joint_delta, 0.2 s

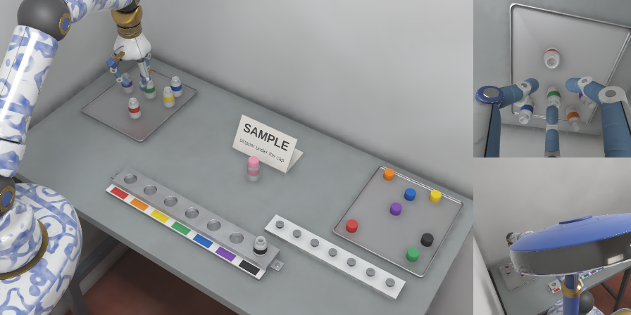R joints -13 49 2 70 -2 62 -54, 620 141 100, -1 -1 -100, 35 94 -1, 42, tips 0 -29 146, 25 15 146, -25 15 146. Torso joints 574. Base. Camera -286 -795 1134, 57 39 -72, 56 -83 0

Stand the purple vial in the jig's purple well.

R463569504374498551531500t500500500i500500500m500500500
